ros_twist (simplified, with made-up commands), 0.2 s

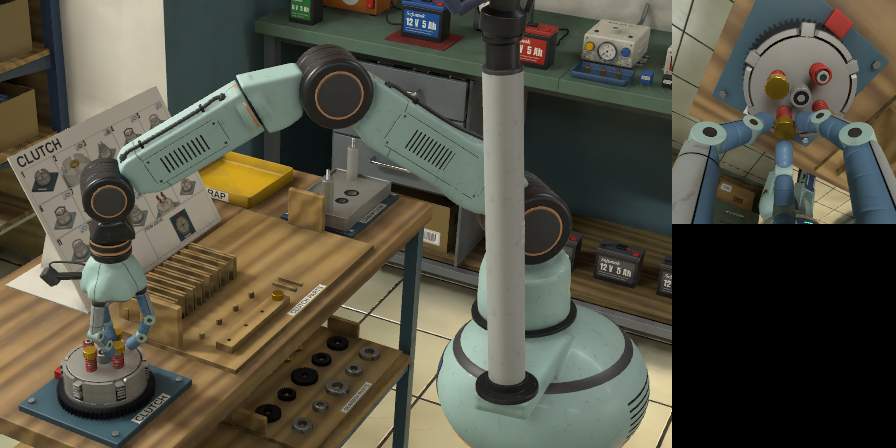R 460 400 116, 0 0 -100, 7 -100 0, 24, tips 0 -20 147, 18 10 147, -17 10 146. Base. Camera -476 1502 1049, 41 -79 -46, -88 -47 3

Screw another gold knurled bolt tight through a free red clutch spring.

twist: {linear: {x: 0.000, y: 0.000, z: 0.002}, angular: {x: 0.00, y: 0.00, z: 2.23}}
gripper: {position: 0.025}
thumb: {thumb_x: 0.000, thumb_y: -0.006, thumb_z: 0.001}
index: {index_x: 0.000, index_y: 0.000, index_z: 0.000}
middle: {middle_x: 0.000, middle_y: 0.000, middle_z: 0.000}
cmd_vel: {linear: {x: 0.000, y: 0.000}, angular: {z: 0.00}}
